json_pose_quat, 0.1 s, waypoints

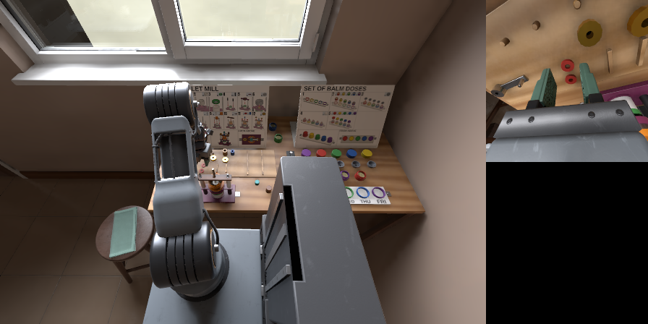R 141 -462 778, 0 -1 -100, -98 19 0, 38. Base. Head -89 54. Camera -59 94 1547, 1 -58 -81, -100 -2 0
{"arm": {"position": [0.141, -0.462, 0.778], "rotation": [0.003, 0.636, -0.771, 0.002], "gripper": 0.038}, "base": [0.000, 0.000, 0.000], "head": [-1.550, 0.948]}

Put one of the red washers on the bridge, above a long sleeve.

{"arm": {"position": [0.140, -0.462, 0.752], "rotation": [0.002, 0.637, -0.771, 0.002]}, "head": [-1.541, 0.947]}
